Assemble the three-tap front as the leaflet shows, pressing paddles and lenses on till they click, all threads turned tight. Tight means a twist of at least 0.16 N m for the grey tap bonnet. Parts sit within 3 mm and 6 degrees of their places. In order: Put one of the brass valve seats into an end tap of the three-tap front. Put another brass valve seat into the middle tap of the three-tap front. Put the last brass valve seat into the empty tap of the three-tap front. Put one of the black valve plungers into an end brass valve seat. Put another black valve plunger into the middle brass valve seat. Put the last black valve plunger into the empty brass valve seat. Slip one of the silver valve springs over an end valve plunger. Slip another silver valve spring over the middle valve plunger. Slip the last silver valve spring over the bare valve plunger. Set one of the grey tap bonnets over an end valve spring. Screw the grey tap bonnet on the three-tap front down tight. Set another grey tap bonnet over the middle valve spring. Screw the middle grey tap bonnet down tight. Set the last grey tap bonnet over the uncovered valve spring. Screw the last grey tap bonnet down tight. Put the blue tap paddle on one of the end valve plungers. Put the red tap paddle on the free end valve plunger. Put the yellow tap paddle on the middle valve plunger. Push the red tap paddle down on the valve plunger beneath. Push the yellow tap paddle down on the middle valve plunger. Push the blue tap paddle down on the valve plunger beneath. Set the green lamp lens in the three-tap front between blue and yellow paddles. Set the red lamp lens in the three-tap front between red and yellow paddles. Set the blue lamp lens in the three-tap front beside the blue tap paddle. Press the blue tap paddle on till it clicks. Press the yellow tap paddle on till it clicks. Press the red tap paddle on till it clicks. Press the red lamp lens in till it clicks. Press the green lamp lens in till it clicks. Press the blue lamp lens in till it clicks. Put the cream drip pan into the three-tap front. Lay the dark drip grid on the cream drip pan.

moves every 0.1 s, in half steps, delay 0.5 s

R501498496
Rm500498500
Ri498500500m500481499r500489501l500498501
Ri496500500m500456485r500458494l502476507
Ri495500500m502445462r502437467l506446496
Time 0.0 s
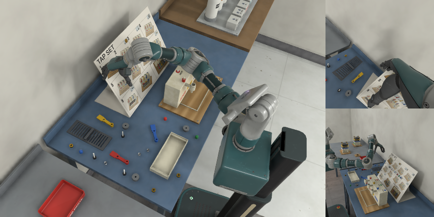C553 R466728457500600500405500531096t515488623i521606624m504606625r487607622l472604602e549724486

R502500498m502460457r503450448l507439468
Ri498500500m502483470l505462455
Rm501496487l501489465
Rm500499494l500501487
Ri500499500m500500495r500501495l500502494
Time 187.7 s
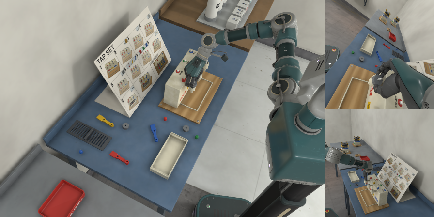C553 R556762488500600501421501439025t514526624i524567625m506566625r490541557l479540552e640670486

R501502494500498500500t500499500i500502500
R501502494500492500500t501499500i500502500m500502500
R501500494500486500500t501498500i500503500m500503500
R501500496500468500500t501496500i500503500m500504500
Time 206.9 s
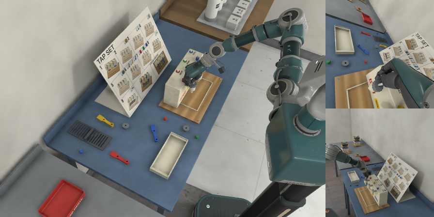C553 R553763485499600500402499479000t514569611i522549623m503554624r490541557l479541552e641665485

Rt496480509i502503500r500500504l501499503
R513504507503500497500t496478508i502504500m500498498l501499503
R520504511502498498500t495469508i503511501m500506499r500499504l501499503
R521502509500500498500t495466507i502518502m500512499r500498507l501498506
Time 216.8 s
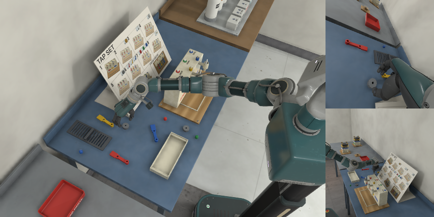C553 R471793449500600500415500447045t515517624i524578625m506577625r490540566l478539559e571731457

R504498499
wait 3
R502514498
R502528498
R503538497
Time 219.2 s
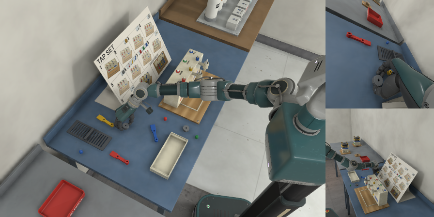C553 R472803449500600500415500447030t515523624i523568625m506568625r490540566l478539559e569734453

Rt502518496i499495498m500492497r500500497
Rt501513498i499495499m500494499r500500497l501500497
Rt501514497i499494498m499493498r500500497
Ri499493498r500500497l501500498
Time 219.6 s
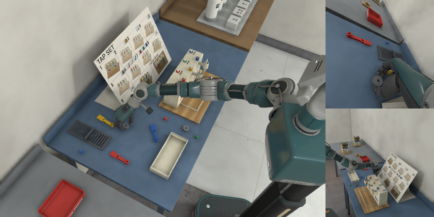C553 R472803449500600500415500447029t515522624i524565626m506567625r490540566l478539559e569734453

Rr500500497l501500498
Rr500500497l500500498
R503496497
R503486497t500513497r500501497l500500498
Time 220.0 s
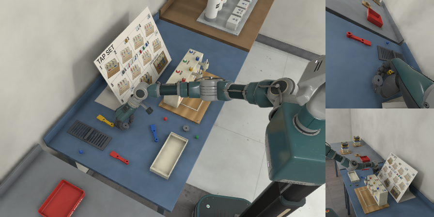C553 R472803449500600500415500447026t516525624i524565625m506566625r490540563l479539556e569734453

R504472499
R506450501500496500500
R511430505500490500500r499501498l500501499
R521408509500484502500
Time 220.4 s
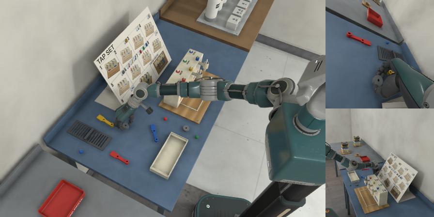C553 R472803449500600500415500447026t516525624i523565625m506566625r490540559l479539554e569734453

R531400515498480500500t500514496m500492497r500501499l500501499
R544402524498478500500r500502499l500501499e526462549
R555408531500476500500t501517496i499492498m500491497
R567418540500474498500t501519495i499491498m500490496
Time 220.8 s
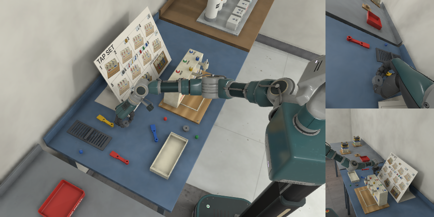C553 R472796449500600500416500445026t515525624i523565625m506566625r490541557l479539552e571733455

R574428544498472498500t501520495l500501500
R582440547498472500500
R585450550500472500500
R590458553500472498500
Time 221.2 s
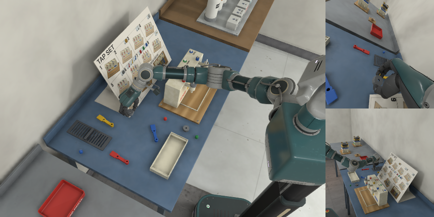C553 R481774455499600500427500432025t515525624i523565625m506566625r490543556l478541551e578724468

R592464554498472498500
R594472556498470498500
R594476556498470500500
R594478556500472500500
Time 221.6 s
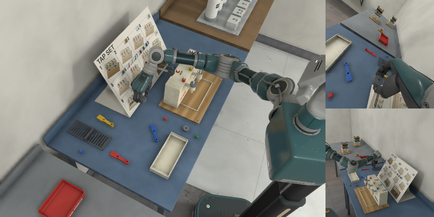C553 R497760465499600501442500419025t515525624i524565625m506566625r490543556l478542551e590718477

R596478557500472500500
R596480557500472498500e551452520
R596482557498474498500
R596482557498474498500
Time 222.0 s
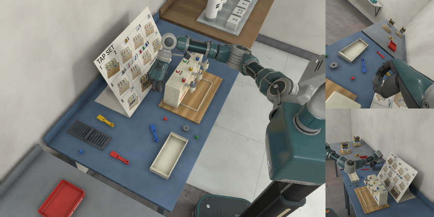C553 R517754477500600500460500408025t515526624i524565625m506566625r490543556l478542551e602711484

R596486557500474500500
R596490557500476500500
R596496557500478498500t500516496i499493498m500491497
R584506548500482498500t500513497i499494498m500492497
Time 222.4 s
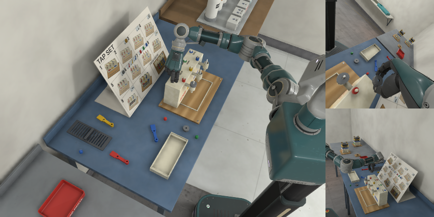C553 R536750489500600501480500402025t515526624i524565625m506566625r490543556l478542551e614701488

R567514538500488500500
R544522522500494500500
R524522510m500493497
R508514500
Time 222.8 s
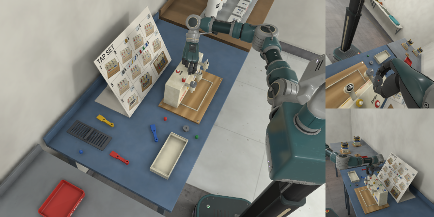C553 R554748500500600500495500400025t515525624i524565625m506566625r490543556l478542551e622690490

R503504497
hold
hold
hold
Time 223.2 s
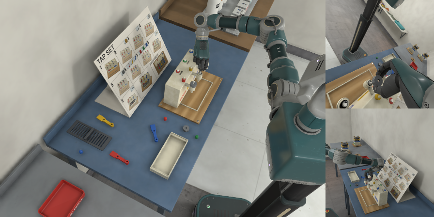C553 R566752508500600500503500400025t515525624i524565625m506566625r490543556l478542551e625680490

hold
R503504497
R503510497
R505512497
R505512497
R503510497
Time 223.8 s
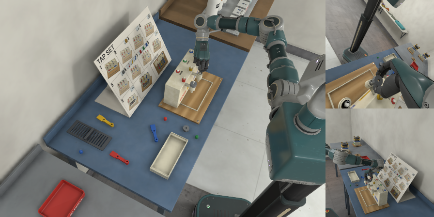C553 R566753508500600500503500400025t515525624i524565625m506566625r490543556l478542551e625680490

R503508497
R502508498
R503508497
hold
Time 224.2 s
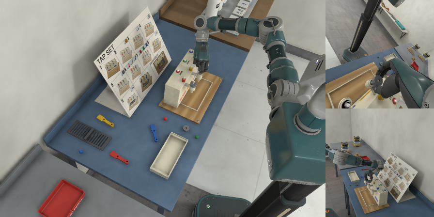C553 R566755508500600500503500400025t515525624i524565625m506566625r490543556l478542551e625682490

hold
R503498497
hold
hold
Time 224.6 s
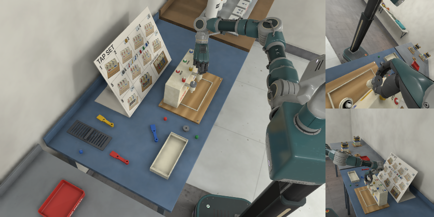C553 R566757508500600500503500400025t515525624i524565625m506566625r490543556l478542551e625683490

hold
hold
Rt502514497i499495499
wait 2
R501500496500518500500
R501500496500538500500
R503500497502552500500t500515496i499493498
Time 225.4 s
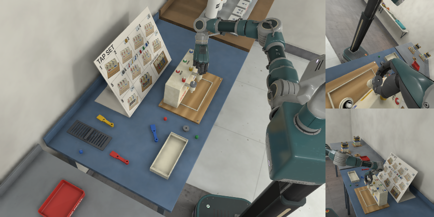C553 R566758508500600500503500400025t515525624i524565625m506566625r490543556l478542551e625683490

R503500497502558500500t500516496m500492498
R503500497500552502500t500518495i499491498m500491497
R500500498500540502500t501520494i499491497m499490496e513478495
R500500498500524500500t501517495i499492497m499491496
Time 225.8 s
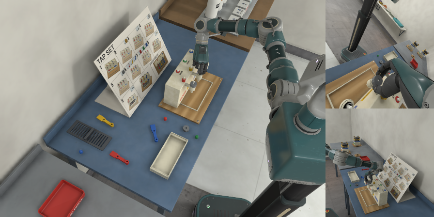C553 R566758508500600500494500400026t516525624i524565625m506566625r490543556l478542551e625682490

Rt500513496i499494498m500492497
hold
Ri499495499m500493498
hold
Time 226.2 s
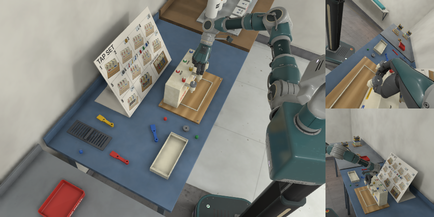C553 R566759507500600500458500409025t515525624i524565625m507566625r490543556l478542551e627669488

Re508518502
Re512524503
Re512526503
Re512522501
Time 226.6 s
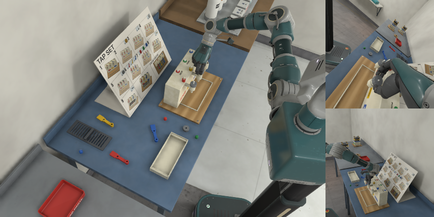C553 R566759508501600500451500413025t515525624i524565625m507566625r490543556l478542551e628668488

Re512524501
Re510522500
Re506520501
Re503522503
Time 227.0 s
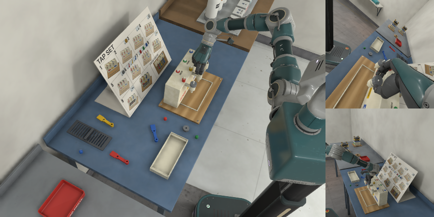C553 R566759508500600500451500413025t515525624i524565625m506566625r490543556l478542551e630670488

R500498498
Re506522501
hold
Re503522503
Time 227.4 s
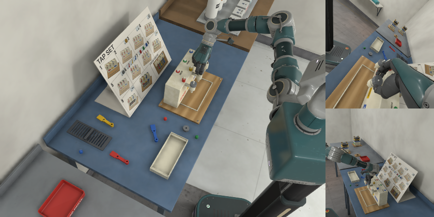C553 R566759507500600500451500413025t515525624i524565625m506566625r490543556l478542551e633674488

R501498496
R498496498e504516501
R503498497502498500500e504514501
Re504516501
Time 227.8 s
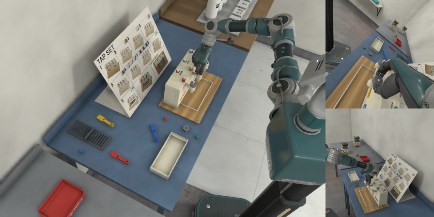C553 R566759508500600500451500413025t515525624i524565625m506566625r490543556l478542551e635677488

R502498498500500500500
R500498498
hold
hold
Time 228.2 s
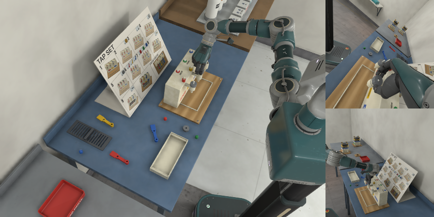C553 R566759508500600500451500413025t515525624i524565625m506566625r490543556l478542551e636679488

hold
Rt501513497m500492496
R502496498
hold
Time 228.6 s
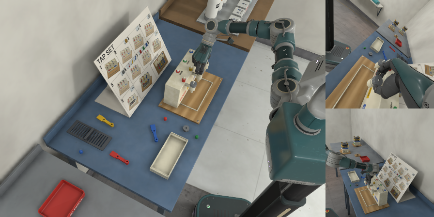C553 R566759508500600500451500413025t515525624i524565625m506566625r490543556l478542551e637681488

hold
hold
hold
hold
hold
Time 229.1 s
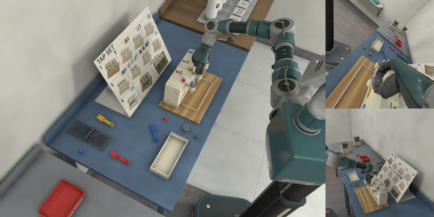C553 R566759508500600500451500413025t515525624i524565625m507566625r490543556l478542551e637681488

hold
hold
R500498498
Re504520499
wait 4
R503504497
R503510495
R503512495
R501512496
R500508498
R500504498502508500500
R501500496502548500500
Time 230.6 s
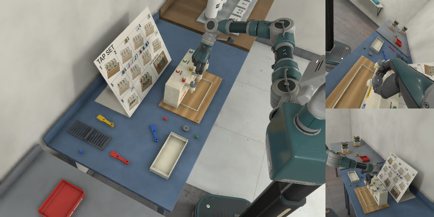C553 R566759508500600500451500413025t515525624i524565625m507566625r490543556l478542551e637681488

R500500498502592500500t501515497i499494499m499492498
R502500498500616500500t501517495i499493498
R502500498500616502500t502519495i498492498m499491497
R502500498500590502500t502520494m500489496
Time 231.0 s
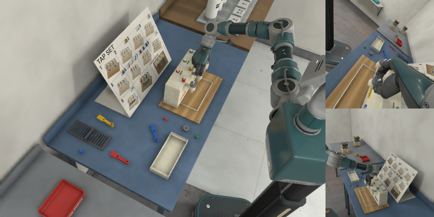C553 R566761508500600500451500413025t515525624i524565625m507566624r490543556l478542551e636681488

R502500498502562500500
R502502500502550500500t503519495i499491497
R502500500500548500500e486460497
R502500500500546500500t502516496i499492498m499490497e474452498
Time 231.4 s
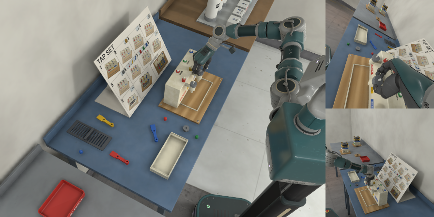C553 R566761508501600500413501451025t515525624i524564625m506566625r490543556l478542551e647676485

R500500498500532500500t500507499i499497500m500496499
R501500496500514500500t499500500i499500500m500501500
Rt499499500i499501500
R502500498500496498500t500498500i500502500m500502500
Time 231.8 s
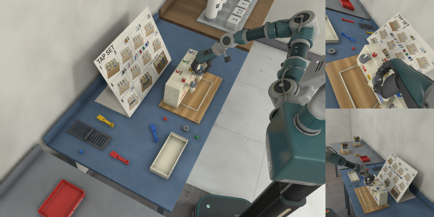C553 R566761508499600500400499502025t515526624i523565625m507566625r490543556l478542551e651666481

R502500498502490498500t500498500i500502500m500502500
R500500498502484500500t500496500i500504500m500505500
R501500496500470500500i500506500r500499502l500500503
R499500496500452500500i500506499r500498506l501498505
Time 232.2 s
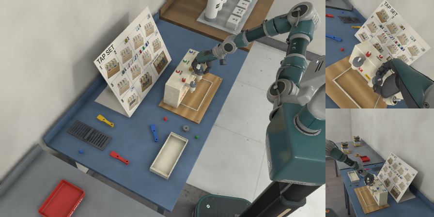C553 R566761508499600500403499525026t516525624i524566626m506567625r490543556l478542551e646658481

R499498496500440500500i500502499r500498504l501497506
R497498495500430500500r500498506l501499503
R497498495500412498500i500499500r500499505l500500502
R499498496500396498500l500500502
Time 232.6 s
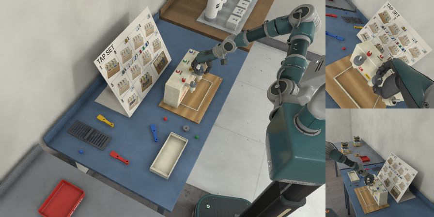C553 R566761508499600501402499519032t515522624i524569626m507570625r490543556l478542551e649661481

R500498498500390500500r500500502
R500498498500390500500r500500501
R501498496500390498500r500500501l501500501
R501498496500392498500
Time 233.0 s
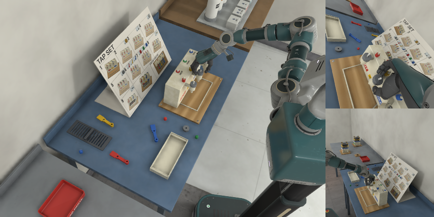C553 R567762508500600500402500478038t515520624i524574625m507573625r490541561l478540557e653675482

R503500497500392498500
R503500497501390496500
R504500499501390496500l500499500
R504500499500390498500
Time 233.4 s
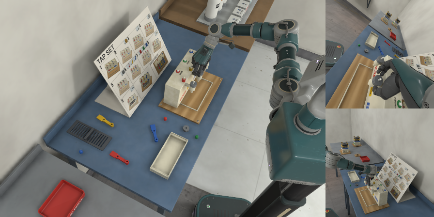C553 R566762508499600501445500416038t515520624i524573625m507573625r490540565l478540559e639682488

R504500499502390498500
R502500498502406498500t500504500i500497500m500495500
R502500498502444498500i500496500
R503500497500478498500t500504500m500495500
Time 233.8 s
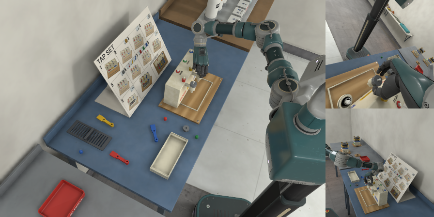C553 R566761508500600500531500405038t515520624i524573625m507573625r490540566l479540559e618687490

Rt500504500i500496500m500495500
R502500498500504500500t500499500i500496500m500495500
R502500498502508500500m500497500
R503500497502524500500i500496500m500500499
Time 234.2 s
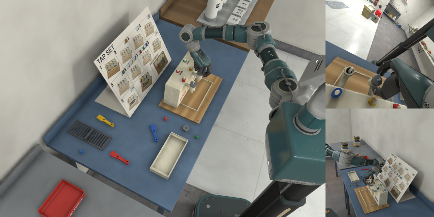C553 R566761508499600501583501444037t515521624i524573625m507572625r490540566l479539559e614688490

R501500496500558500500i500496500
R500500498500590500500t500501500i500501500m500499499
R500500498502606502500t501509498i499499499m500495499r500500499
R501500496502612502500t501516497i499495498m499492498r500500497l501500498
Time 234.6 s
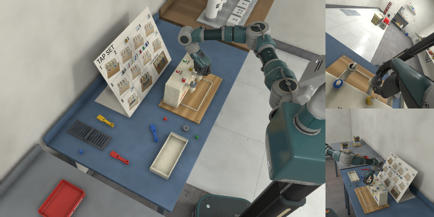C553 R567761508500600501587500451029t515523624i524567625m507566626r490540566l479539559e614688490

R503498497500612502500t501513498
R503498497500612502500t501514497i499493498m499492497r500500497l501500497
R501500496502612502500t502516496i499492498m500491497r500500497
R501500496502612502500t502518495m500490496r500500497l501500497
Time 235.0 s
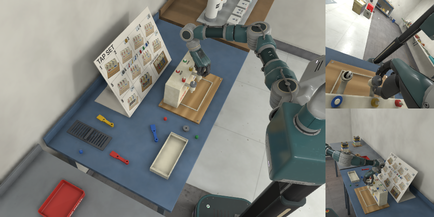C553 R567762508501600501555500416029t515522624i524566625m507567625r490540566l479539559e617688490

R503500497500612502500t502520495i499491498m500489496r500500497e593484480
R502500498500612502500r500500497l500500498
R502502498500612502500l500500498
R503502497500602500500r500501498l500501498
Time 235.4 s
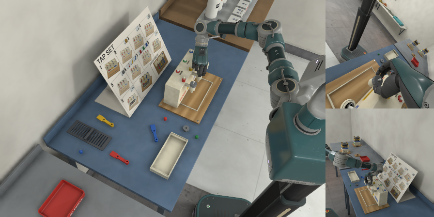C553 R566762508501600501486501401026t515524624i524565625m506566625r490540563l479539557e627684490

R503502497502578500500
R502502498502558500500
R502502498502548500500m499487495r499501499l500501499
R502502498500546500500
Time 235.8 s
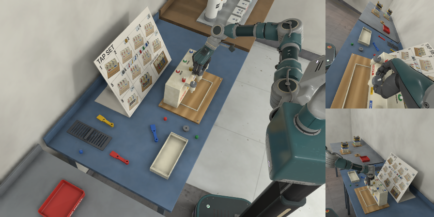C553 R566762508500600500418500443025t515525624i524565625m507566625r490540560l480539554e646679485

R503502497500536500500e473458500
R501502496r500501499l500501499
hold
hold
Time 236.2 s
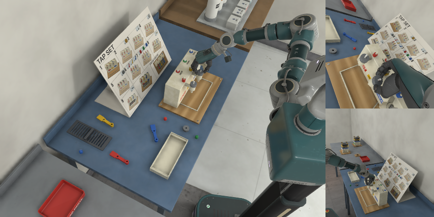C553 R566761508500600500400500500025t514525624i524565625m507566626r491541558l479540552e653670481

R503502497500502500500t502514496i499493498m500491496r500501499
Rt500505499i500498499m500497499r499500500
R503500497502500498500t500499500i500501500m500501500r500499500
R503500497502494498500t500499500i500501500
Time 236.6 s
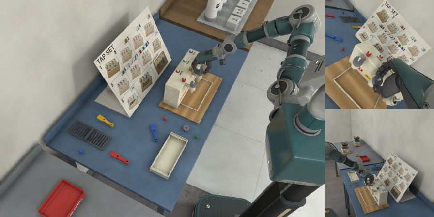C553 R566761508499600500403499524025t515525624i524565625m506566626r490542557l478541551e649661481

R501502496500490498500t500498500i500501500m500501500
R501502496500482500500t500497500i500501500m500501500
R501500496500466500500t500495500i499505500m500506500r500500502l500499501
R501500496500450500500t500497500i499506500m500506499r500498503l500499503
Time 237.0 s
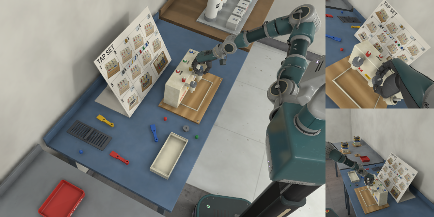C553 R566761508499600500403499525026t515525624i524566625m507566626r490542556l478541551e648660481

R499498494500442500500i499505500r500499506l500498506
R497498495500432500500i500501500m500501500r500500504
R499498496500414498500r500500503
R498498498500398500500m500499500r500500502l501500502
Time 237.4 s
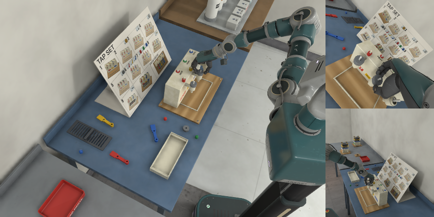C553 R566762508500600500401499515032t515522624i525569625m507569626r490541556l478541551e653667481

R498498498500392500500r500500502
R498498498500390500500r500500502l501500502
R501500496500390498500r500500502l500500502
R503500497500390498500r500500502
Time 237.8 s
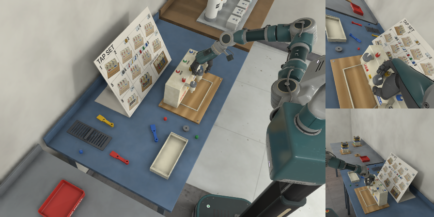C553 R567762508500600500402500478040t515520624i524574625m507574625r490540562l478539556e654677482

R505500497502390498500
R505500497502390498500
R504500499501390496500
R504500499501390496500
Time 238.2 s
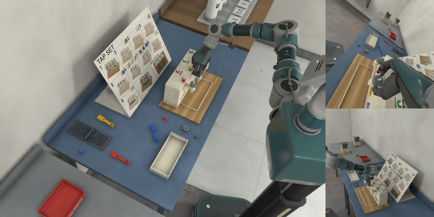C553 R566762508499600500454500411039t515520624i524574625m507574625r490540564l479539558e634684489

R502500498502392498500
R502500498502406498500t500504500i500495500m500496500
R504500499502442498500m500495500
R502500498500478498500t500504500i500495500m500495500
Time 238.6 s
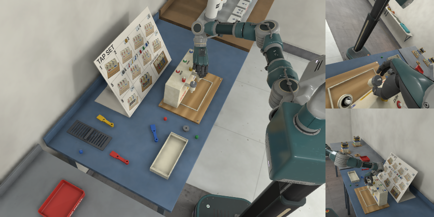C553 R566762508499600500522501402039t515520624i524574625m507574625r490540566l478539560e621686490

Rt500504500i500495500m500495500
R501500496500504500500t500499500i500495500m500495500
R503500497502508500500i500497500m499500500
R503500497502524500500t501507499i499497499m500498499r500500499
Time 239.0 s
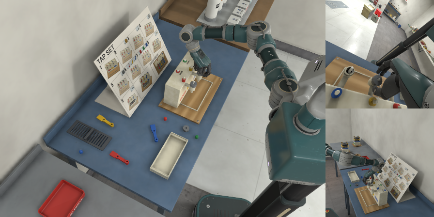C553 R566762508500600501586501449035t515522624i524571625m507571625r490540566l478539560e614688490

R500500498502558500500t501517496i499494498m500495497r500500497l501500497
R500500498500590500500t502521495i499493498m500492497
R503500497500606502500t502516496m500494498r500500497
R503500497502612502500t503517496i498492498m499493498r500500497l501500498
